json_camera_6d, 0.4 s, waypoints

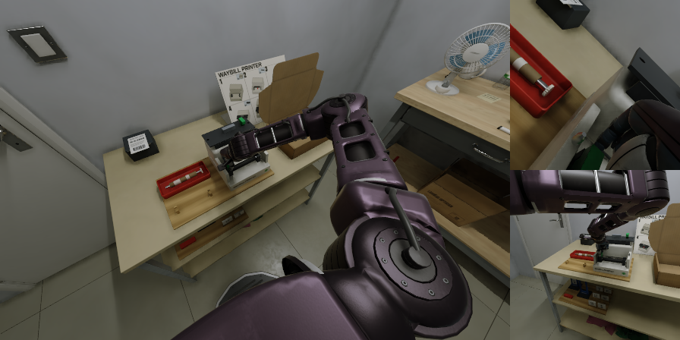R -102 -15 672, -1 61 79, -59 -64 49, 11, tips 13 26 103, 12 61 105, 6 38 53, -9 36 47, -18 35 43. Camera 627, 0 -61 -79
{"arm": {"position": [-0.102, -0.015, 0.672], "rotation": [-0.807, 0.464, -0.366, -0.590, -0.642, 0.489], "gripper": 0.011, "thumb": [0.013, 0.026, 0.103], "index": [0.012, 0.061, 0.105], "middle": [0.006, 0.038, 0.053], "ring": [-0.009, 0.036, 0.047], "little": [-0.018, 0.035, 0.043]}}

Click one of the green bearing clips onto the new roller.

{"arm": {"position": [-0.101, -0.004, 0.683], "rotation": [-0.807, 0.459, -0.371, -0.590, -0.641, 0.490], "gripper": 0.000, "thumb": [0.019, 0.064, 0.080], "index": [0.023, 0.013, 0.076], "middle": [0.006, 0.037, 0.053], "ring": [-0.009, 0.036, 0.046], "little": [-0.018, 0.035, 0.043]}}
